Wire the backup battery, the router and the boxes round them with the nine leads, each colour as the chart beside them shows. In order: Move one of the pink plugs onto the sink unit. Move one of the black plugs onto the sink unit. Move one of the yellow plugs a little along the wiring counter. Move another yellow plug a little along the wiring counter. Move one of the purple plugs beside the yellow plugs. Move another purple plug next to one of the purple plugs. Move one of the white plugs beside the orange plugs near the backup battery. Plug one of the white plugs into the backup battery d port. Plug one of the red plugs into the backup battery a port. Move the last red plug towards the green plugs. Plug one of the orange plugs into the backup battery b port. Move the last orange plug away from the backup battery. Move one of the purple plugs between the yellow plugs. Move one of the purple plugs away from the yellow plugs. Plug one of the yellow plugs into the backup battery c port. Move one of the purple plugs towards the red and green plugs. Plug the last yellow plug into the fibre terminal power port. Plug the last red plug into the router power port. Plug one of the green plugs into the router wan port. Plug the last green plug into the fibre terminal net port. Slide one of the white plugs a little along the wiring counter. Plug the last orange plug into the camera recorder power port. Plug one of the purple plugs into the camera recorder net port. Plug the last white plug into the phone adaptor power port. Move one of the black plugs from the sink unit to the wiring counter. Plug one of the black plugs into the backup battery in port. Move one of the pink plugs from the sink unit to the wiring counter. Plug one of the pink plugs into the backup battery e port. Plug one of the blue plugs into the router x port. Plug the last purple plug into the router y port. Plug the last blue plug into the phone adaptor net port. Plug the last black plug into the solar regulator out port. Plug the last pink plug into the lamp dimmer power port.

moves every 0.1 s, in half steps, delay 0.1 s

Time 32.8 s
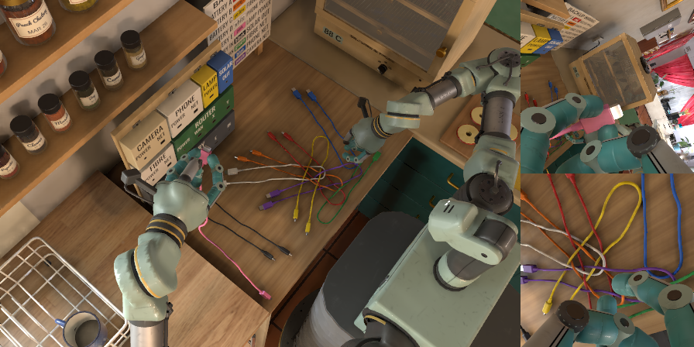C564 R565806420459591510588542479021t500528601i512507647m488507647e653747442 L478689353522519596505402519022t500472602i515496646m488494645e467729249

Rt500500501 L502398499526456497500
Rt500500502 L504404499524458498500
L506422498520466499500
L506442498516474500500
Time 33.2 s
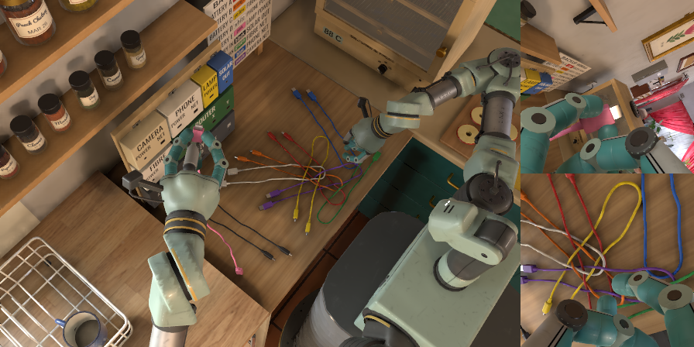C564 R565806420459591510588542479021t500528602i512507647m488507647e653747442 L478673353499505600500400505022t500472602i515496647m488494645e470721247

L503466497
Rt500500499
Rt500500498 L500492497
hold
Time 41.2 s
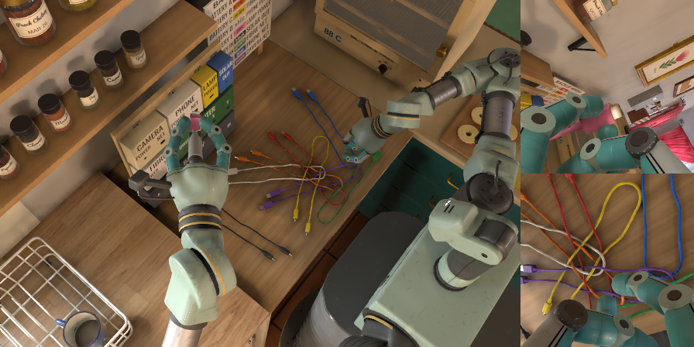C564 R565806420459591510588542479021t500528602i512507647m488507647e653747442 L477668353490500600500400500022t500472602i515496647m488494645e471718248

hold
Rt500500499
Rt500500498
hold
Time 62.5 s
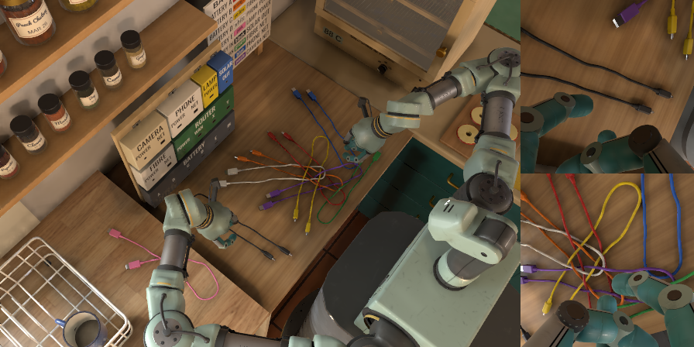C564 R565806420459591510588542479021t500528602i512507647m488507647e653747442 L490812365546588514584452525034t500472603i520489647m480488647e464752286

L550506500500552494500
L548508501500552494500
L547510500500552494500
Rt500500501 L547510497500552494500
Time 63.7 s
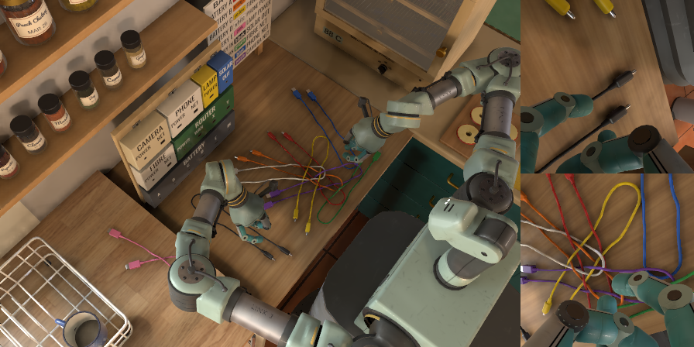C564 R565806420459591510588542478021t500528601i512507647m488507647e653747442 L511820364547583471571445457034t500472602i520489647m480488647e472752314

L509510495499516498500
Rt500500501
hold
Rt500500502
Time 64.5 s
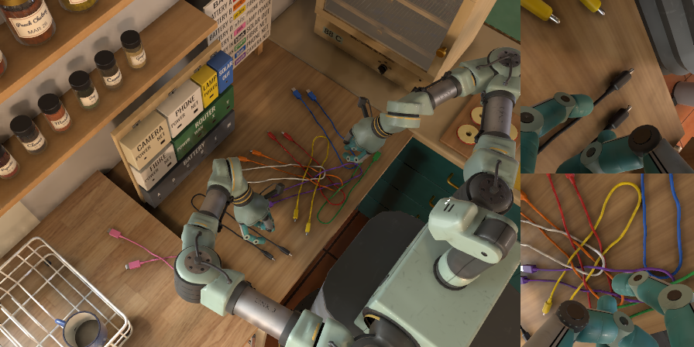C564 R565806420459591510588543479021t500528602i512507647m488507647e653747442 L512822364545583467567444452032t500472602i519490647m481489647e474753316

hold
hold
hold
Rt500500501
Rt500500502
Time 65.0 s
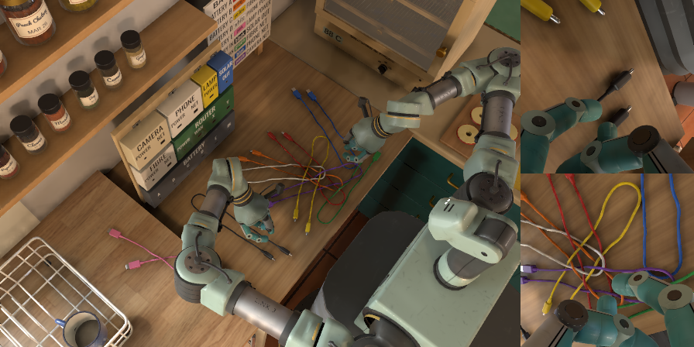C564 R565806420459591510588543479021t500528601i512507647m488507647e653747442 L512822364545583467567444452022t500472602i512493647m488493647e474753316

hold
hold
Lt500500499
Rt500500499
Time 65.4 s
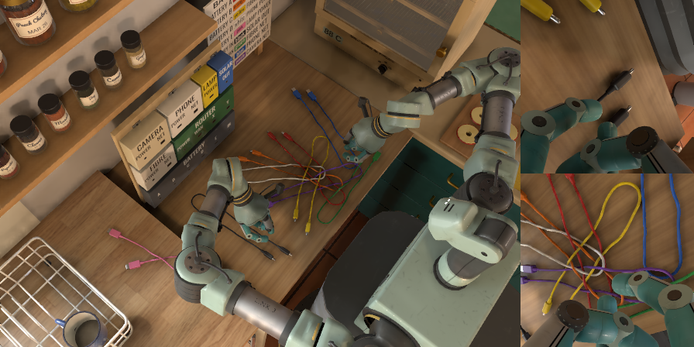C564 R565806420459591510588543479021t500528601i512507647m488507647e653747442 L512822364545583467567444452022t500472602i512493647m488493647e474753316

Rt500500498 Lt500500501
Lt500500501
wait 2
Rt500500501 Lt500500498
Rt500500502
L499498496
hold
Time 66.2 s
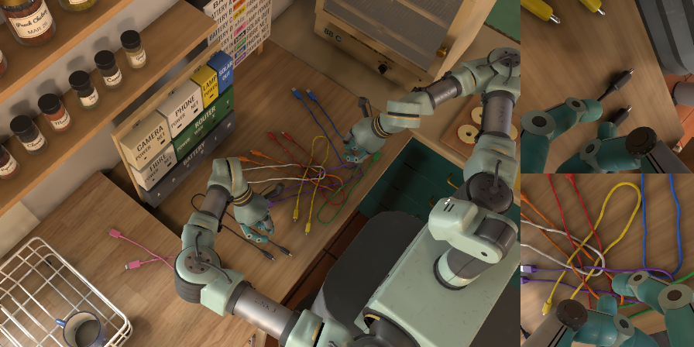C564 R565806420459591510588543479021t500528602i512507647m488507647e653747442 L512822364545583467567444452022t500472601i512493647m488493647e474753316

Lt500500501
Rt500500499
Rt500500498
Lt500500501
L503498497
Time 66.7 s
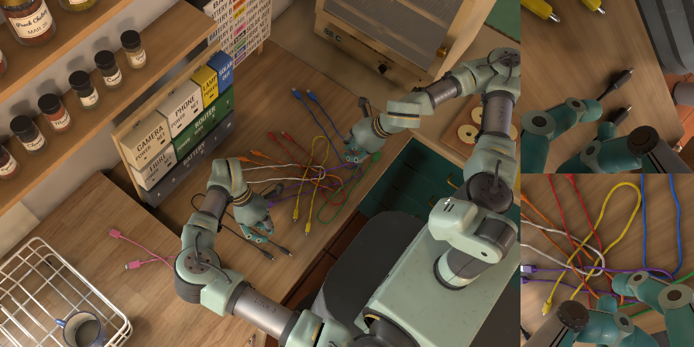C564 R565806420459591510588543479021t500528601i512507647m488507647e653747442 L512822364545583467567444452022t500472602i512493647m488493647e474753316

L509504492499500498500t500500498
Rt500500501 L520512486498498494500t500501498
Rt500500502 L529524478494498490500
L535534473493496488500
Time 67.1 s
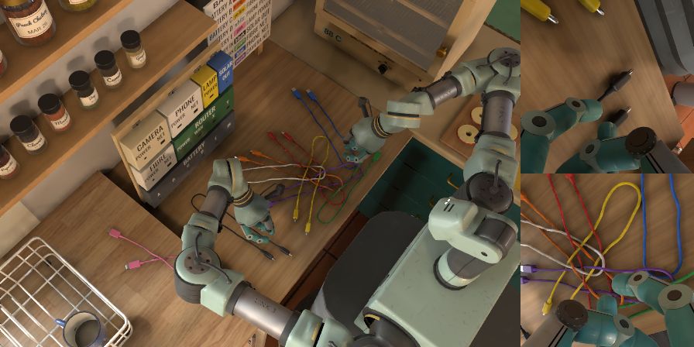C564 R565806420459591510588543479021t500528601i512507647m488507647e653747442 L513823363547582467567443453021t500472600i512493647m488493647e474755316

L531538474494496490500
L523536481496498493500t500500501
Rt500500499 L515526487t500499501
Rt500500498 L512516490499500498500t500499502
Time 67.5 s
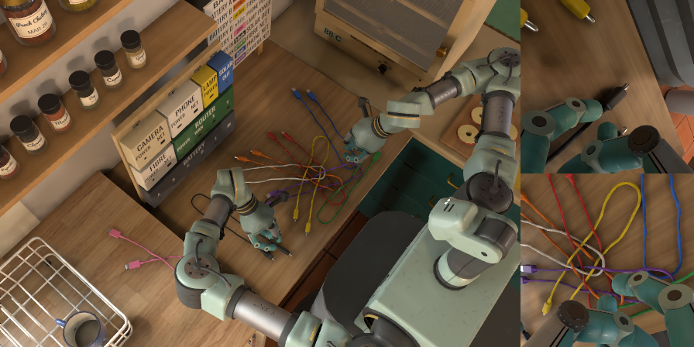C564 R565806420459591510588542479021t500528602i512507647m488507647e653747442 L518829360552578465564437456021t500472601i512493647m488493647e474761315

hold
L505504493m499498501
Lt500500498m498497501
Rt500500501 Li501498502m498496502
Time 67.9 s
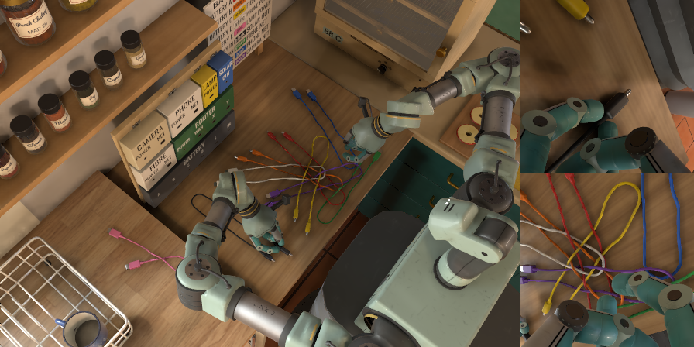C564 R565806420459591510588543479021t500528601i512507647m488507647e653747442 L519830359552578464564437456020t500472601i511495646m489494646e474761315

Rt500500502 Li501496502m497495502
Li501495502m496494502
Li486506492m514506493
Lt500500501
Rt500500499 Lt500500502
Rt500500498 Li490502495m510501496
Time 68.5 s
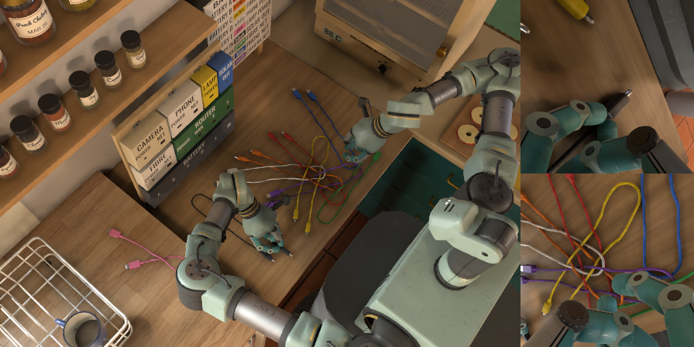C564 R565806420459591510588542479021t500528602i512507647m488507647e653747442 L519831359552577464564437456014t500472601i508498644m492497645e474762315

Li490500496m509499496
Lt500501498i490499496
hold
Rt500500501
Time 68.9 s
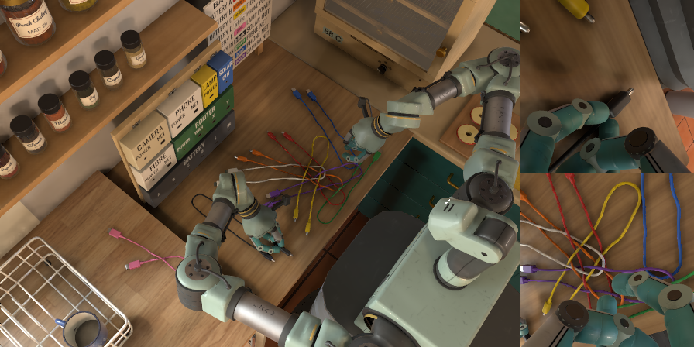C564 R565806420459591510588543479021t500528600i512507647m488507647e653747442 L519831359552578464564437456014t500472601i508497645m492497645e474762315

Rt500500502
hold
hold
L502490496
Rt500500499 L502480496
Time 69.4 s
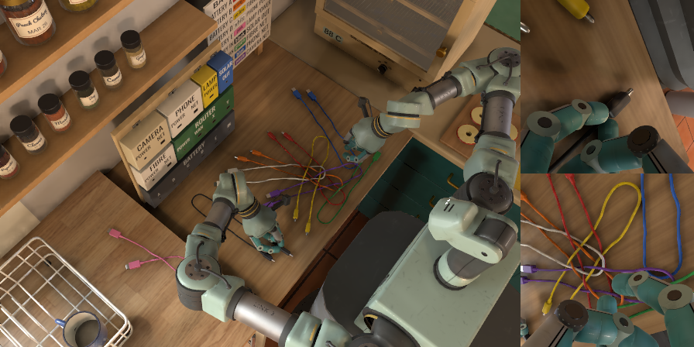C564 R565806420459591510588543479021t500528602i512507647m488507647e653747442 L519831359552578464564437456014t500473600i508497645m492496645e474762315

Rt500500498 L503462495500498500500
L505446493499494498500
L505426491498484494500
L504412489495474491500
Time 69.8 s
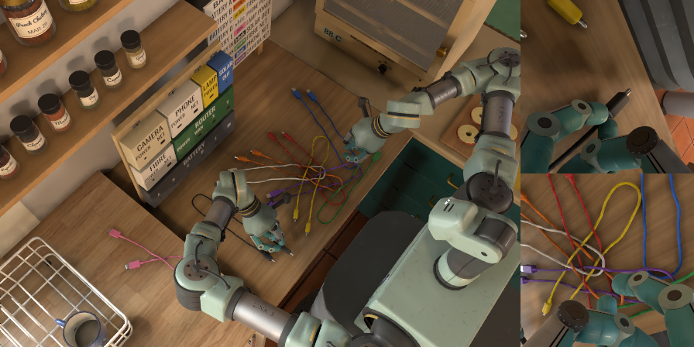C564 R565806420459591510588542479021t500528601i512507647m488507647e653747442 L520825359553577465565437458014t500473600i508497645m492496645e472758313

Rt500500501 L498398488494464487500
Rt500500502 L494390490493458485500
L487386490493454482500
L482384491495454481500
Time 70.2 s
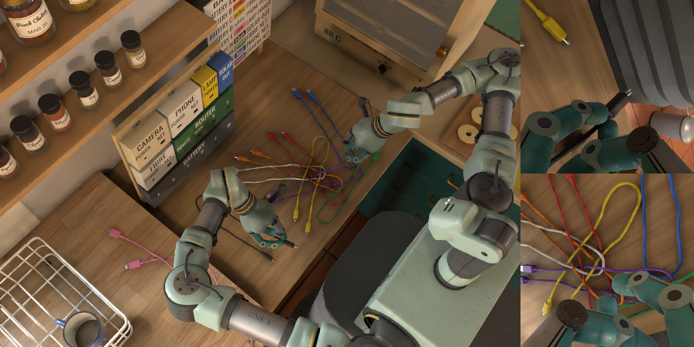C564 R565806420459591510588543479021t500528602i512507647m488507647e653747442 L520809357564573474567431472014t500473600i508497645m492496645e468753303

L479384491495454481500
Rt500500499 L478384492497454481500
Rt500500498 L475386492497452481500
L472386492499452480500e484474425
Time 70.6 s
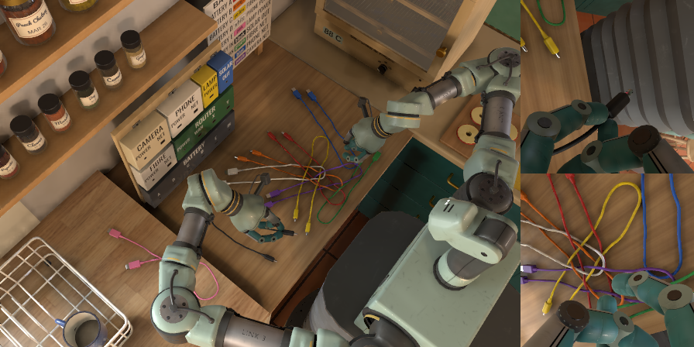C564 R565806420459591510588543479021t500528602i512507647m488507647e653747442 L517791357575565490565424491014t500473600i508497645m492496645e464750291

L471386493499452480500
L471386493502452480500
Rt500500501 L472388495503452482500
Rt500500502 L474388493505452481500
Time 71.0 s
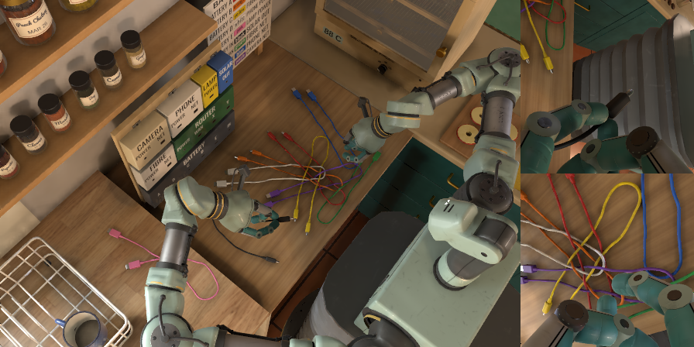C564 R565806420459591510588543479021t500528600i512507647m488507647e653747442 L512773357581557512556418508014t500473600i508497645m492496645e463746279

L474388493505454481500
L475386492506454482500
L475386492509452482500
Rt500500499 L476386494509452482500e506476432
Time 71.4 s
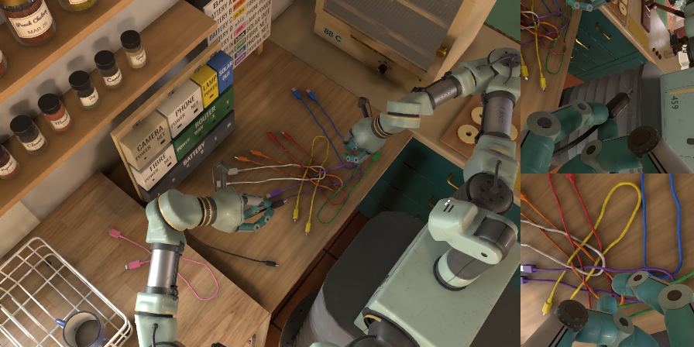C564 R565806420459591510588542479021t500528603i512507647m488507647e653747442 L508755357581548534544412519014t500473600i508497645m492496645e463743267

Rt500500498 L478388492510452484500e509472433
L478386492510452484500e511466439
L481386493513452484500
L482386494514452486500
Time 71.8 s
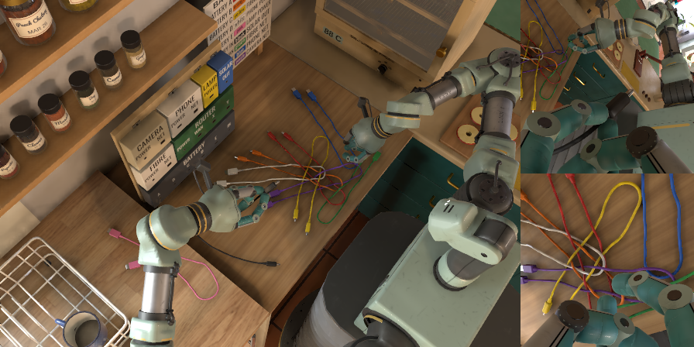C564 R565806420459591510588542479021t500528601i512507647m488507647e653747442 L504737357572539557531408524014t500473600i508497645m492496645e464738256

Rt500500501 L485386494515452487500
Rt500500502 L485386494515452487500
L488386495515452490500
L489386493515452490500
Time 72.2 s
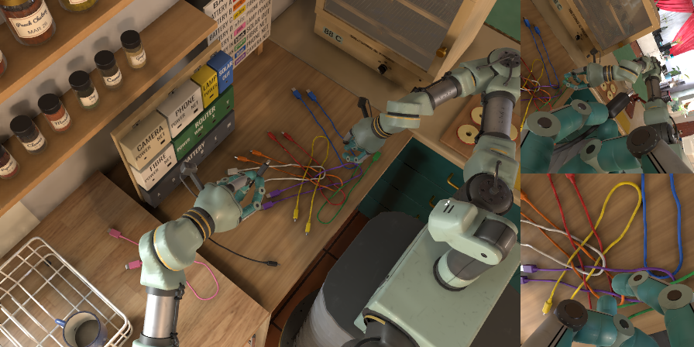C564 R565806420459591510588542479021t500528602i512507647m488507647e653747442 L500718357557529577517404523014t500473600i508497645m492496645e467732248

L491386495516452491500
Rt500500499 L493386495516452491500e527436464
Rt500500498 L496384495518452493500
L498384494519452495500
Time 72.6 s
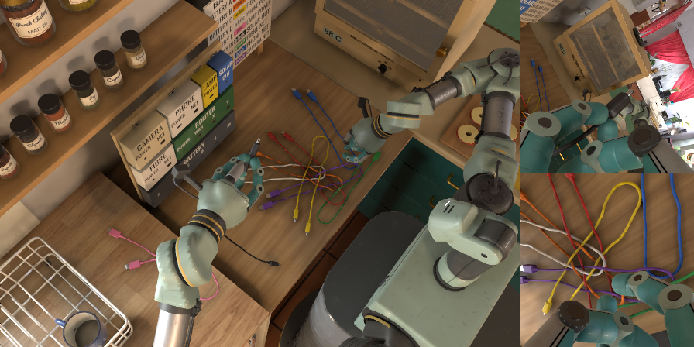C564 R565806420459591510588542479021t500528602i512507647m488507647e653747442 L498700357535520591508402518014t500473600i508497645m492496645e471722242

L500384494520452496500
L502386496520452496500
Rt500500501 L505388496519454497500
Rt500500502 L505396496519456497500
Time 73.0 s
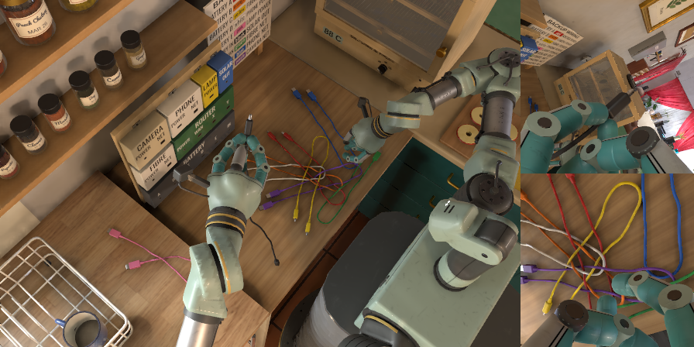C564 R565806420459591510588542479021t500528600i512507647m488507647e653747442 L497682357511509599502400509014t500473600i508496645m492496645e477710239

L505414496514464498500
L505434496513474500500e528450502
L502460496507484499500
Rt500500499 L502480496
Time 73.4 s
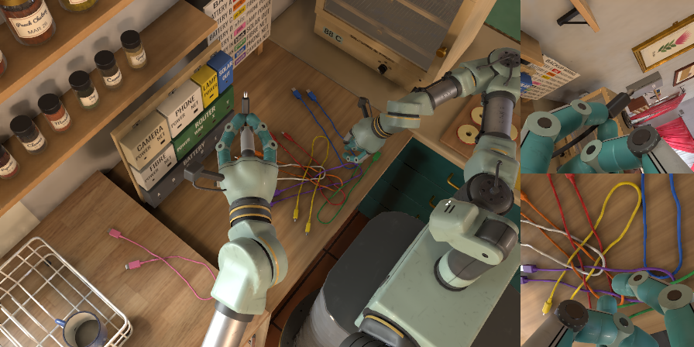C564 R565806420459591510588542479021t500528603i512507647m488507647e653747442 L497669357492501600500400501014t500473600i508496645m492496645e482701239

Rt500500498
hold
hold
hold
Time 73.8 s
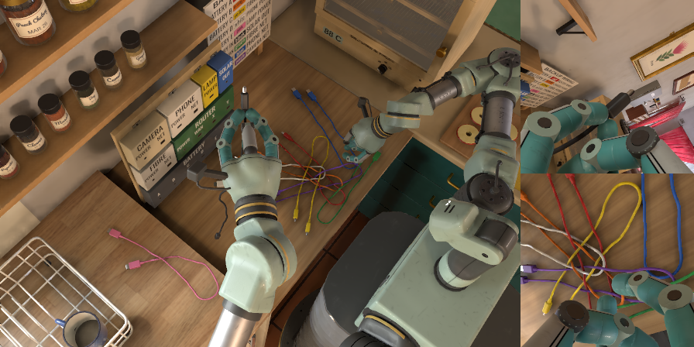C564 R565806420459591510588542479021t500528601i512507647m488507647e653747442 L497667357490500599500400500014t500473600i508497645m492496645e483700239

Rt500500501
Rt500500502
L503498497
hold
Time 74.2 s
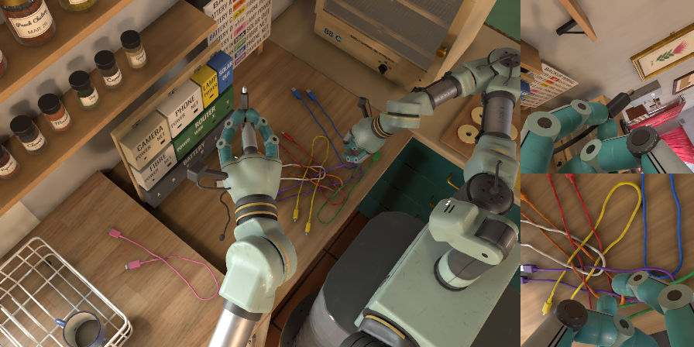C564 R565806420459591510588542479021t500528602i512507647m488507647e653747442 L497667357490500599500400500014t500473600i508496645m492496645e483700239

hold
Rt500500499
Rt500500498
hold
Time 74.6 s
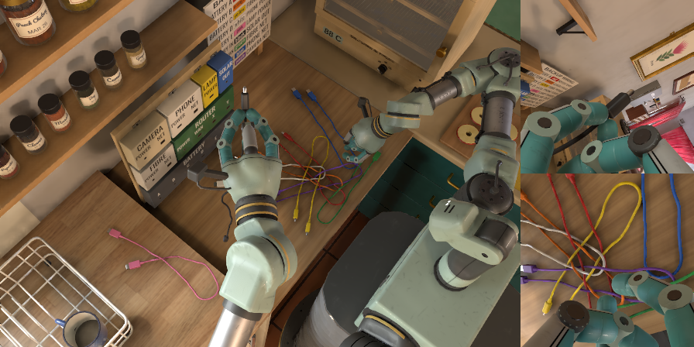C564 R565806420459591510588542479021t500528602i512507647m488507647e653747442 L497667357490500599500400500014t500473600i508496645m492496645e483700239

hold
hold
Rt500500501
Rt500500502
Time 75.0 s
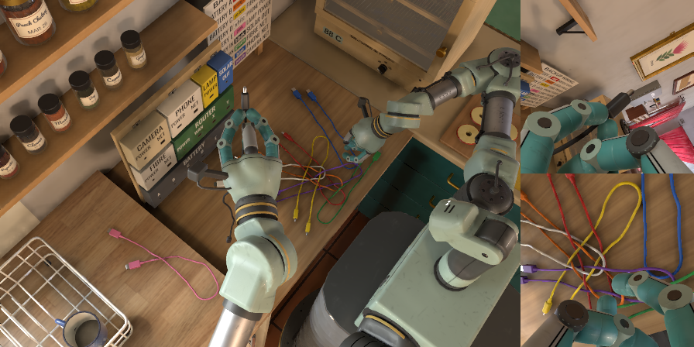C564 R565806420459591510588542479021t500528600i512507647m488507647e653747442 L497667357490500599500400500014t500473600i508496645m492496645e483700239

hold
hold
hold
Rt500500499
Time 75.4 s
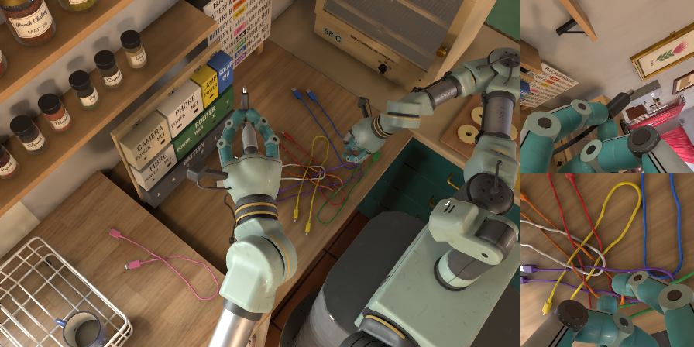C564 R565806420459591510588542479021t500528603i512507647m488507647e653747442 L497667357490500599500400500014t500473600i508496645m492496645e483700239

Rt500500498
hold
hold
hold
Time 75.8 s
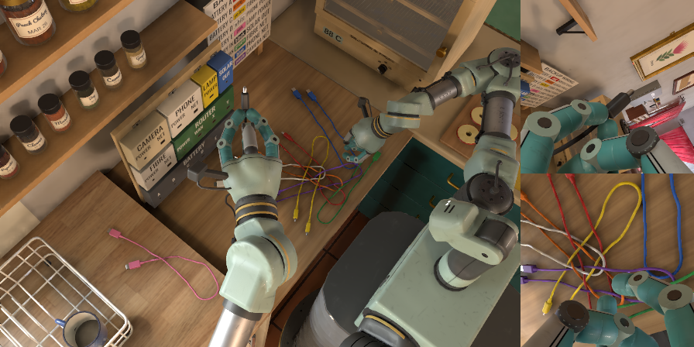C564 R565806420459591510588542479021t500528601i512507647m488507647e653747442 L497667357490500599500400500014t500473600i508496645m492496645e483700239

Rt500500501
Rt500500502
L500498497
L496498495500498500500
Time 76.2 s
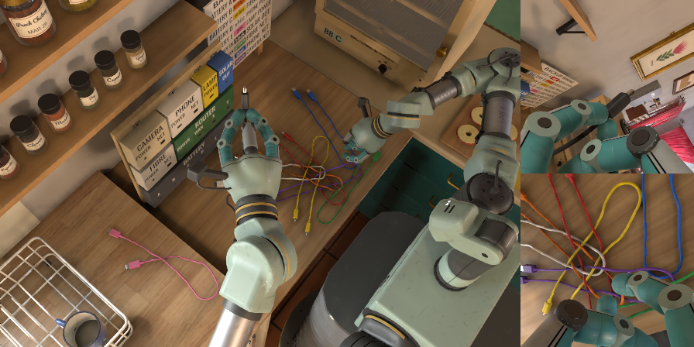C564 R565806420459591510588542479021t500528602i512507647m488507647e653747442 L497667357490500599500400500014t500473600i508496645m492496645e483700239

L491496492498494501500
Rt500500499 L483496489497492500500
Rt500500498 L474496485497488500500
L466496481496486498500
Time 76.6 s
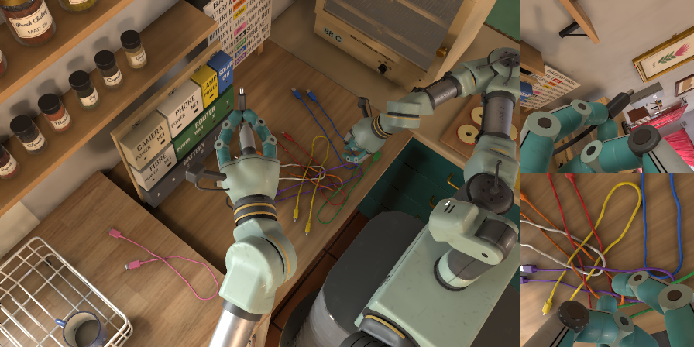C564 R565806420459591510588542479021t500528602i512507647m488507647e653747442 L495667356487501599500400501014t500473600i508496645m492496645e483700238

L458496478494482500500
L450494474494478500500
Rt500500501 L442494471494474500500
Rt500500502 L432494468493470498500
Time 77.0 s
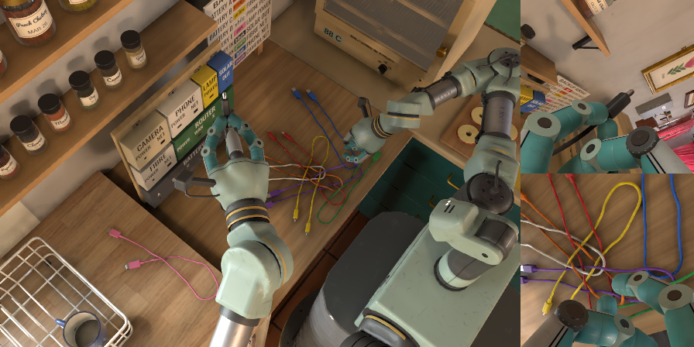C564 R565806420459591510588542479021t500528600i512507647m488507647e653747442 L487667353477504597499400504014t500473600i508496645m492496645e484699237

L424494465492466496500
L415494461489462496500e515486490
L407494458489460496500e518482493
Rt500500499 L400494456489456496500e514482498
